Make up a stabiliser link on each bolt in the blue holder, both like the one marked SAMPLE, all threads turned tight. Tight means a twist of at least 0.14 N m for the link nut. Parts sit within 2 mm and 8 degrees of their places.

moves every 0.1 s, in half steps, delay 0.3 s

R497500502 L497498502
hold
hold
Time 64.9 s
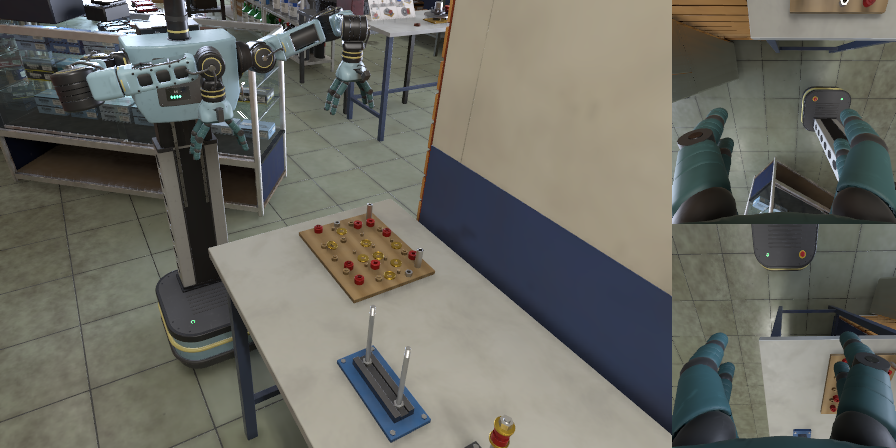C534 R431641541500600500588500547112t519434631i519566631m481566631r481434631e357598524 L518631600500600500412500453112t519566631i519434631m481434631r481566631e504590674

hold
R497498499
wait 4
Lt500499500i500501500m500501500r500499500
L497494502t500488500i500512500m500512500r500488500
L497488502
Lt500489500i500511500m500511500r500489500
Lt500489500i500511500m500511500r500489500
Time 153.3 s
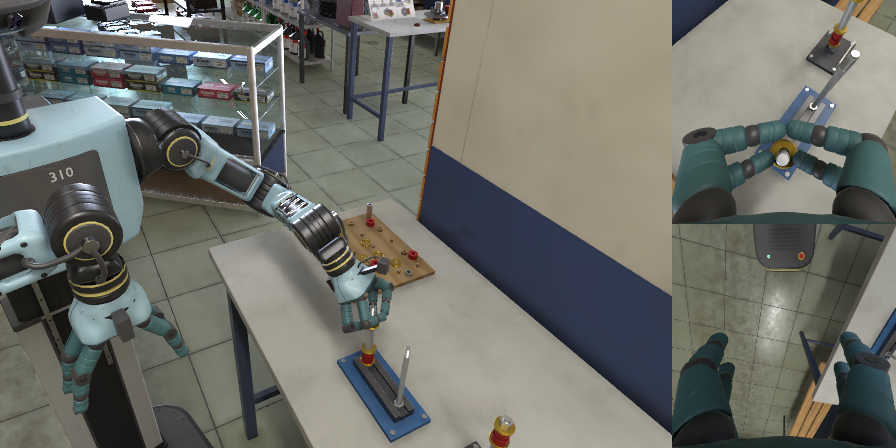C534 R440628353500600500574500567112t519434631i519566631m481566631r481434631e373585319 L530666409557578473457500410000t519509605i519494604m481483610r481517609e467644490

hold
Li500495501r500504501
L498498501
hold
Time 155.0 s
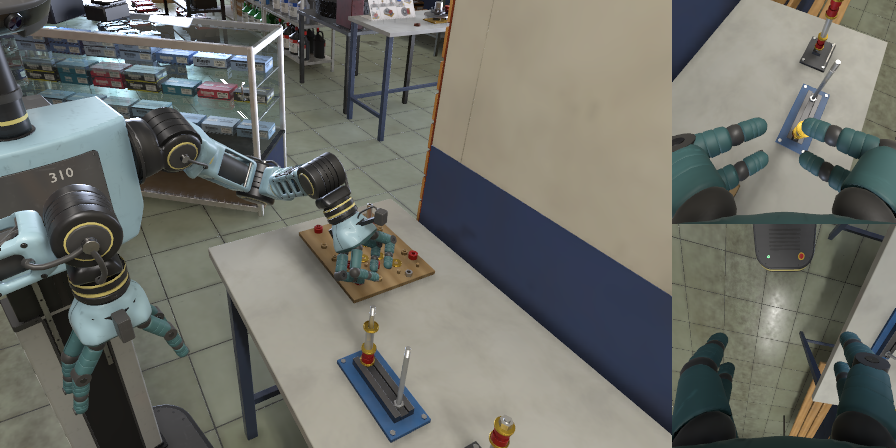C534 R440628353500600500574500567112t519434631i519566631m481566631r481434631e373585319 L527650427547578458434499425029t519523609i519477609m481477609r481523609e456644500

L477594664502556499500
L476600660502556499500
L476600648502552499500
L477598635500548500500
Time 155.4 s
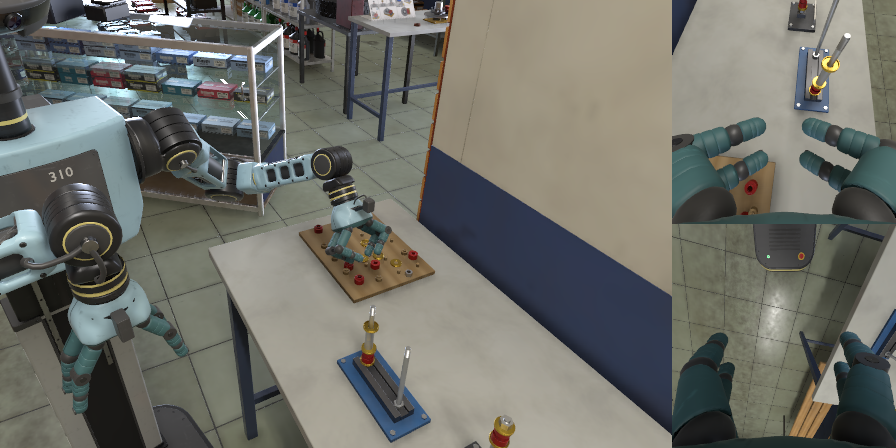C534 R440628353500600500574500567112t519434631i519566631m481566631r481434631e373585319 L524663453531578445414500450030t519523609i519477609m481477609r481523609e438645506

L480590614500540500500
L484580591500532500500
L487566565502524499500
L489554542
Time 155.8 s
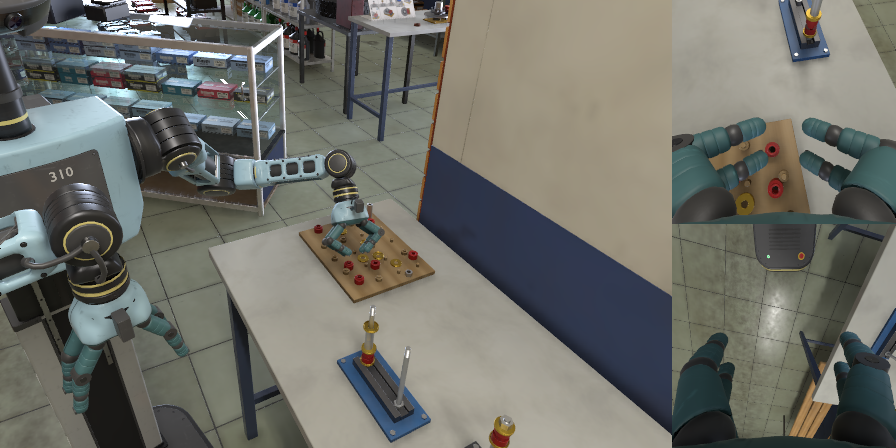C534 R440628353500600500574500567112t519434631i519566631m481566631r481434631e373585319 L521676472518577439404500472030t519523609i519477609m481477609r481523609e435644508

L492534524503508501500
hold
L496506505
hold
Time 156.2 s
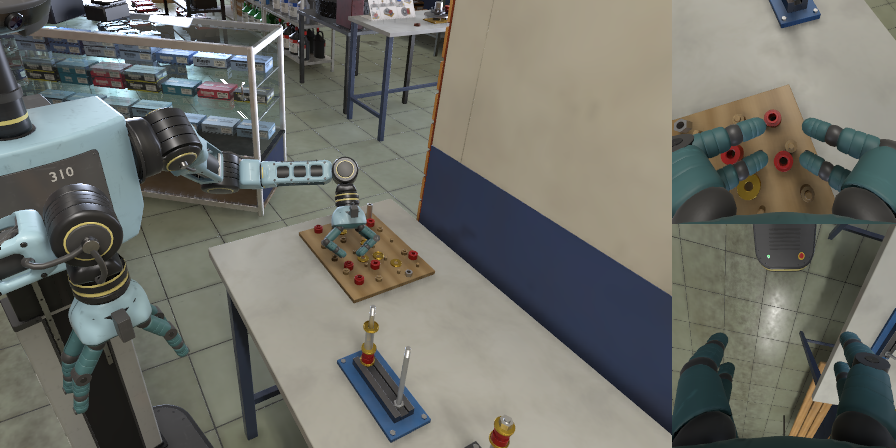C534 R440628353500600500574500567112t519434631i519566631m481566631r481434631e373585319 L519687483510577437401500485030t519523609i519477609m481477609r481523609e438643509

hold
hold
L498506501
L498514501
L498522501
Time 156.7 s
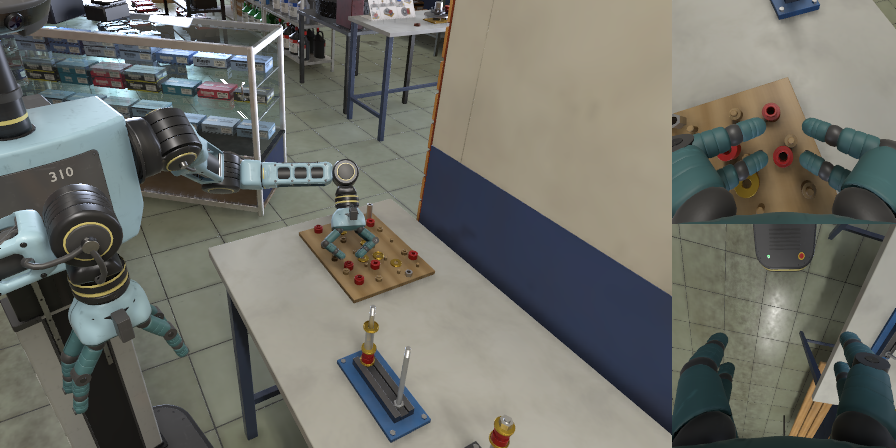C534 R440628353500600500574500567112t519434631i519566631m481566631r481434631e373585319 L519688483509578438401500486030t519523609i519477609m481477609r481523609e438642509

L498528501
L498528501
L498526501
L498520501
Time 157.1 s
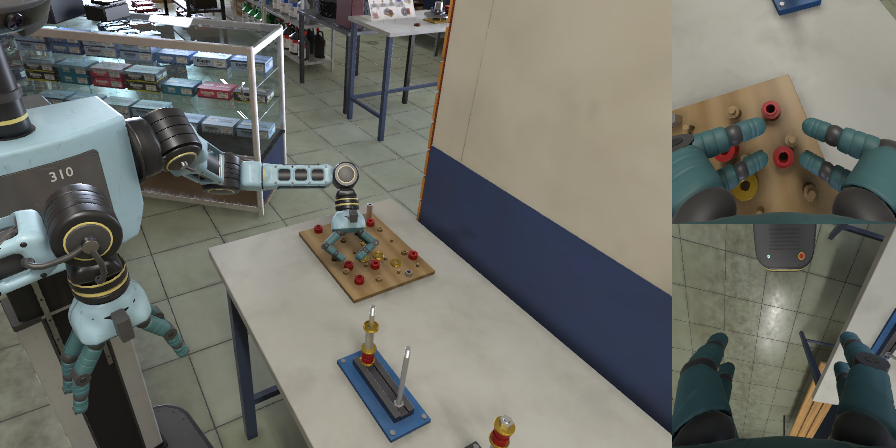C534 R440628353500600500574500567112t519434631i519566631m481566631r481434631e373585319 L519691483509578438401500486030t519523609i519477609m481477609r481523609e438643508

L497514499
hold
hold
hold
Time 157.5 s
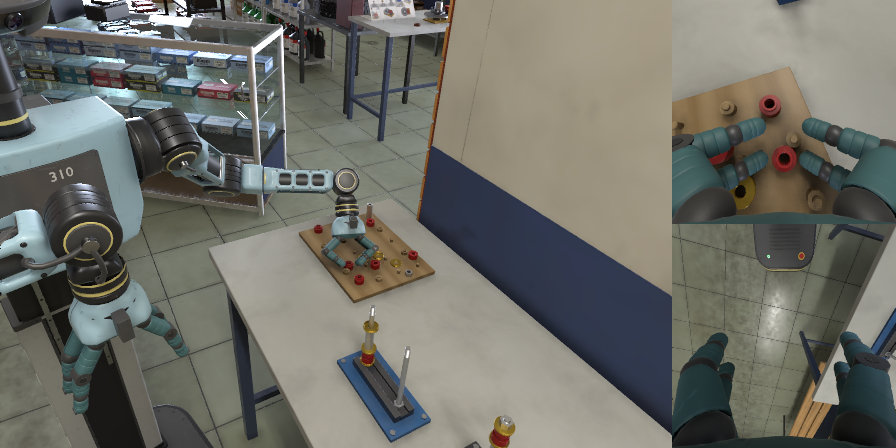C534 R440628353500600500574500567112t519434631i519566631m481566631r481434631e373585319 L519695483509578438401500486030t519523609i519477609m481477609r481523609e439644507

Lt500495500i500505500m500505500r500495500
hold
Lt500495500i500505500m500505500r500495500
L498500501t500498499i500502499m500502499r500498499
Lt500497498i500505497m500506497r500494497
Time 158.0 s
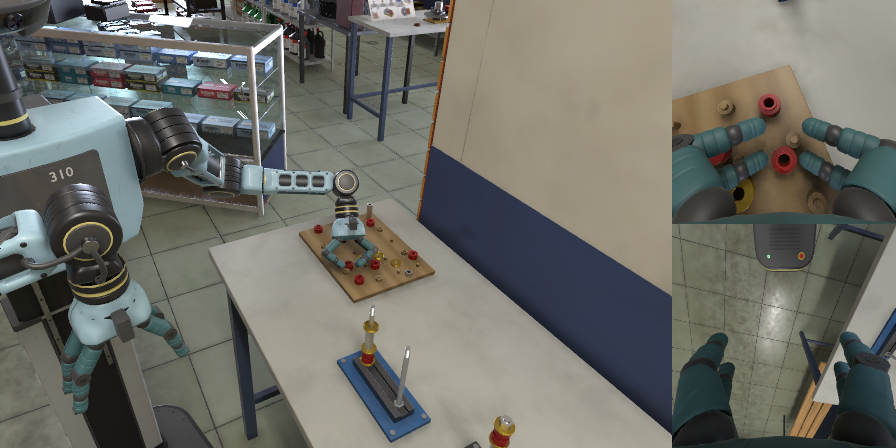C534 R440628353500600500574500567112t519434631i519566631m481566631r481434631e373585319 L519696483509578438401500486026t519521609i519479609m481479609r481521609e439644507

Lt500495496i500509494m500509494r500491494
Li500507496m500508495
L497498499t500498499i500503498m500506496r500493496
Lt500503503i500495504m500501501r500499501
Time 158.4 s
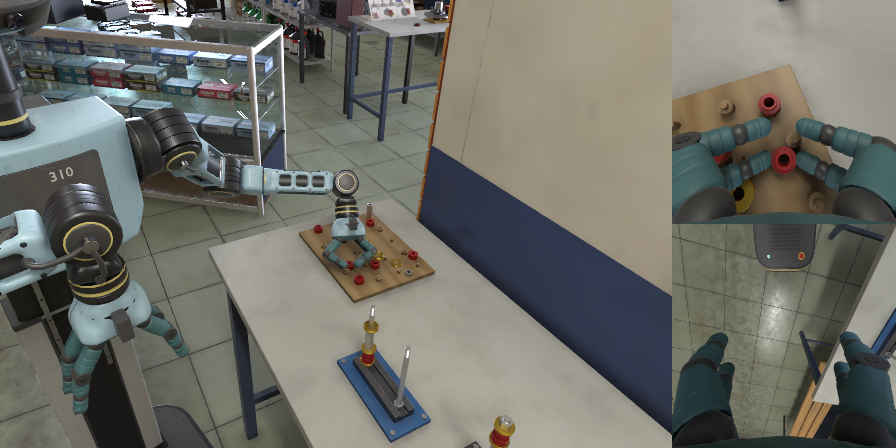C534 R440628353500600500574500567112t519434631i519566631m481566631r481434631e373585319 L519696483509578438401500486019t519517608i519482608m481481609r481519609e439644507

Lm500501502
Lr500499501
hold
Li500499501r500498500
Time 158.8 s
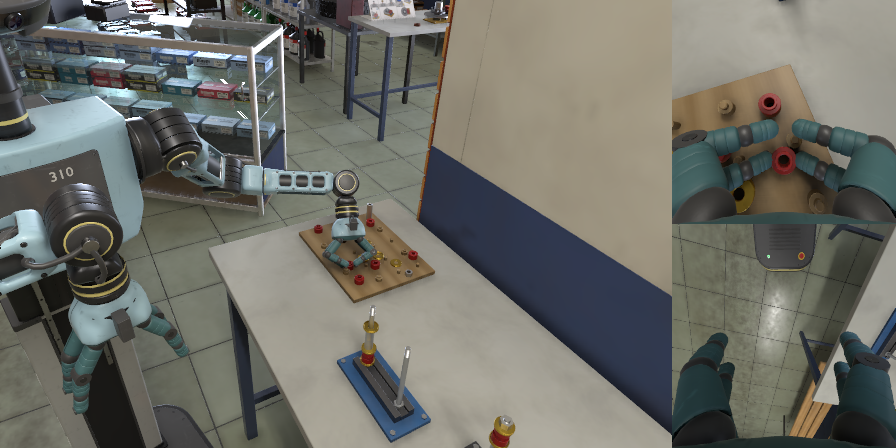C534 R440628353500600500574500567112t519434631i519566631m481566631r481434631e373585319 L519696483509578438401500486014t519516608i519485607m481482609r481518609e439644507

L497496499r500497500
L497484499m500503499
L497468499r500497499
L498444497
L500426488499496498500m500504498
L501416461499486498500r500496498
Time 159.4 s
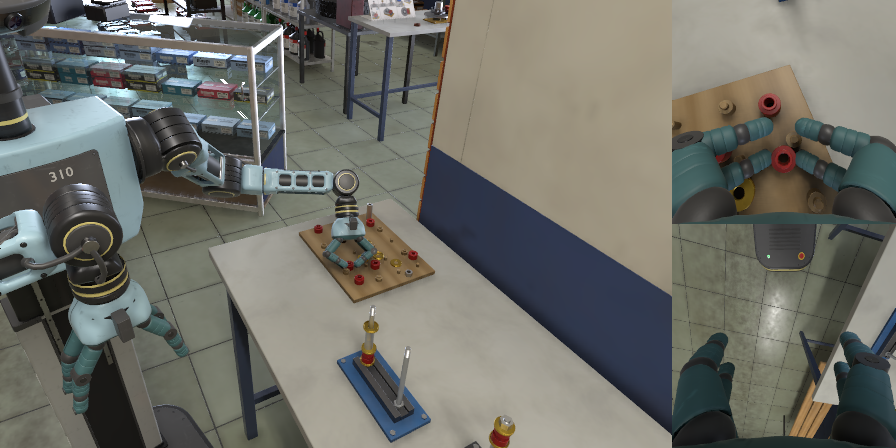C534 R440628353500600500574500567112t519434631i519566631m481566631r481434631e373585319 L519695483509578438401500486018t519517609i519483609m481481611r481518610e439644507

L507410429500474500500m500504497
L511410398500464500500r500496497
L516410376500456500500m500504497
L518412361497450499500m500504497
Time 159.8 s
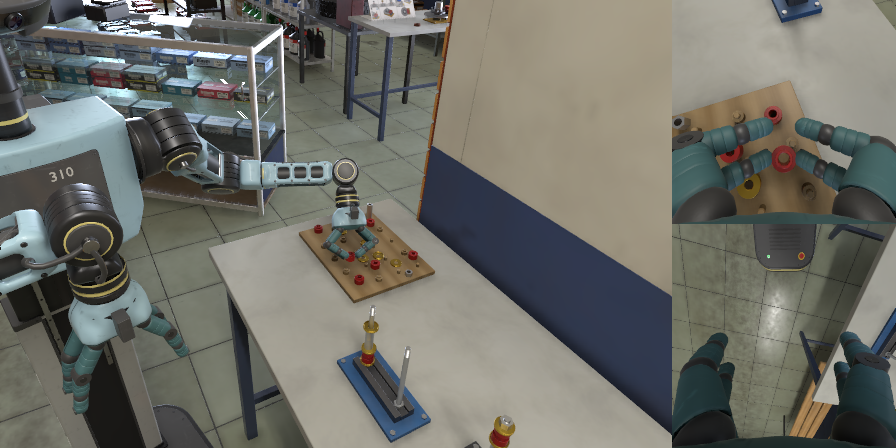C534 R440628353500600500574500567112t519434631i519566631m481566631r481434631e373585319 L520686482511578438401500483018t519517609i519483609m481482610r481518611e437643508

L518414353496446498500r500496497
L518418349496444498500
L518422346496444498500m500505497r500495497
L518424346496442498500r500495497
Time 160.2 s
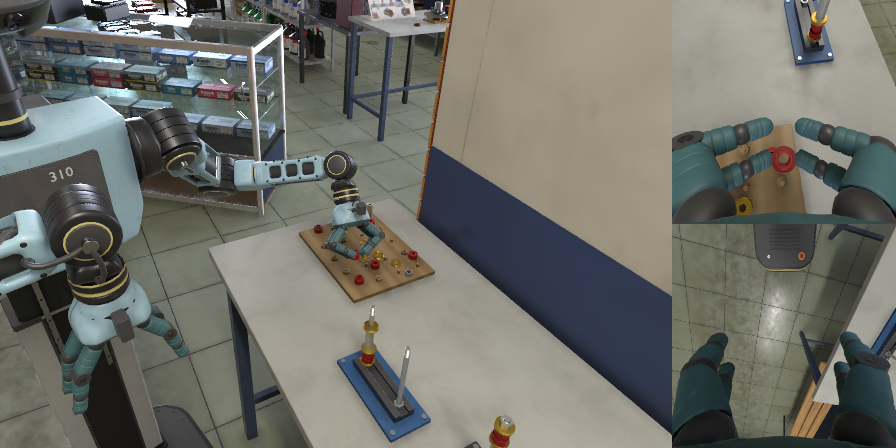C534 R440628353500600500574500567112t519434631i519566631m481566631r481434631e373585319 L523672464523579443407500462018t519517609i519483609m481482610r481518610e436644507

L518428346496442498500
L518436353498444497500
L516446364498448497500
L513458383498454497500
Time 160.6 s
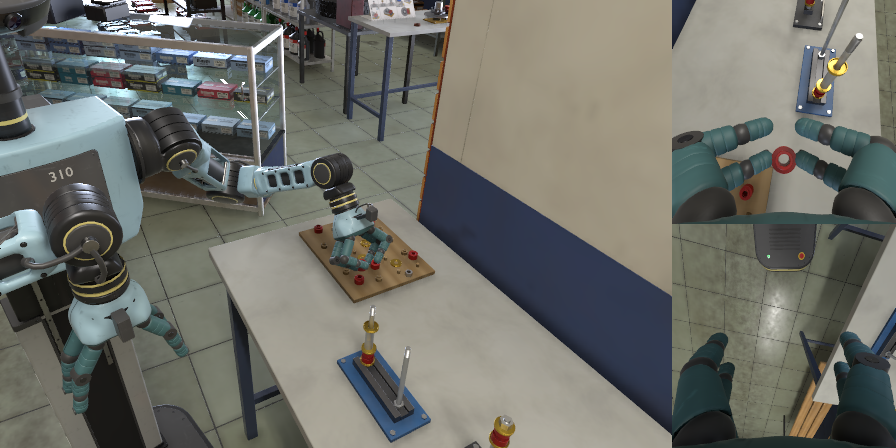C534 R440628353500600500574500567112t519434631i519566631m481566631r481434631e373585319 L527660441539579453423500436018t519517609i519483609m481482609r481518610e444646503

L510472404498462497500r500494496
L507488429498472497500
L505502452501480497500m500506497
L502506473e522494479
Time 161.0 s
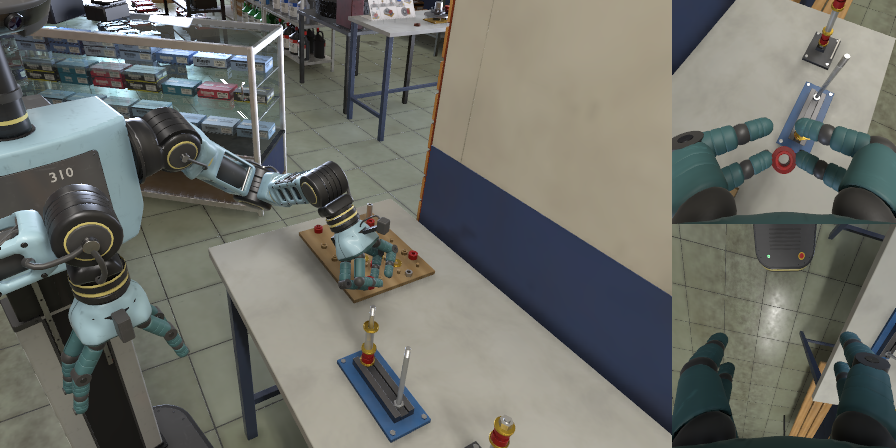C534 R440628353500600500574500567112t519434631i519566631m481566631r481434631e373585319 L530651417553578467447500415018t519517609i519483609m481482609r481518609e467643492

hold
hold
Lr500494497
hold
